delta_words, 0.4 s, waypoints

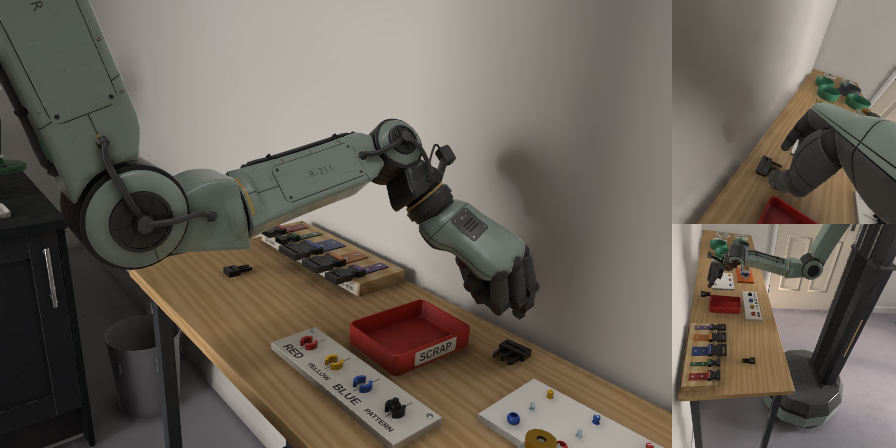R 238 346 690, 30 92 24, 68 -3 -73, 23, tips 20 27 148, 20 85 150, 8 53 89, -13 48 80. Camera 437, 1 33 94, 100 -3 0

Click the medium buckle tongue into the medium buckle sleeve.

R right 19 down 15 near 14 tipright 1 close 1t500500500i500499500m500500500r500500500
